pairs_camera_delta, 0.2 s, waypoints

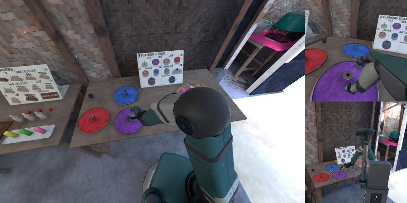R -156 103 726, -57 51 64, -3 -79 61, 60, tips 15 9 125, 21 84 126, 4 84 125. Base. Head 24 53. Camera 708, 0 -60 -80

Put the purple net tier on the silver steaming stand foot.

position x=-15 y=+13 z=+16 rotation rx=+0.0 ry=-0.8 rz=-1.0 grip=+1 thumb thumb_x=+0 thumb_y=+0 thumb_z=+0 index index_x=+0 index_y=+0 index_z=+0 middle middle_x=+0 middle_y=+0 middle_z=+0 | base forward=+0 left=+0 turn_left=+0.0
